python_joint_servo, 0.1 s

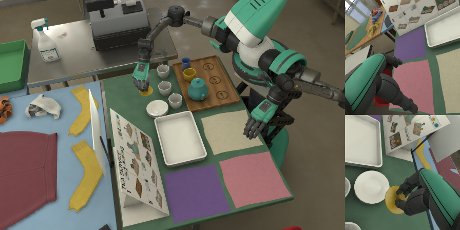R joints 123 66 -101 100 100 -58 -3, 588 -249 131, 0 1 -100, 81 58 0, 9, tips 15 32 124, 21 55 126, 3 57 125, -12 50 121, -27 52 110. L joints 97 103 -50 136 94 -81 35, 400 331 212, 0 1 -100, -100 0 0, 96, tips 15 12 123, 21 -106 124, 4 -106 125, -13 -107 122, -28 -104 102. Torso joints 146. Base. Camera 1144 910 1282, -35 -58 -73, -81 58 -7
right.servo_j([2.153, 1.155, -1.757, 1.737, 1.751, -1.009, -0.051])
right.gripper.move(0.009)
right.move_thumb(0.015, 0.032, 0.124)
right.move_index(0.021, 0.055, 0.126)
right.move_middle(0.003, 0.057, 0.125)
right.move_ring(-0.012, 0.050, 0.121)
right.move_little(-0.027, 0.052, 0.110)
left.servo_j([1.700, 1.801, -0.865, 2.369, 1.639, -1.417, 0.618])
left.gripper.move(0.096)
left.move_thumb(0.015, 0.012, 0.123)
left.move_index(0.021, -0.106, 0.124)
left.move_middle(0.004, -0.106, 0.125)
left.move_ring(-0.013, -0.107, 0.122)
left.move_little(-0.028, -0.104, 0.102)
torso.move(0.146)
base.move(0.000, 0.000, 0.000)

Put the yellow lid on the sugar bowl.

right.servo_j([2.141, 1.271, -1.707, 1.821, 1.862, -1.079, -0.251])
right.gripper.move(0.000)
right.move_thumb(0.017, 0.045, 0.120)
right.move_index(0.020, 0.047, 0.123)
right.move_middle(0.004, 0.052, 0.123)
left.servo_j([1.701, 1.802, -0.864, 2.369, 1.639, -1.417, 0.618])
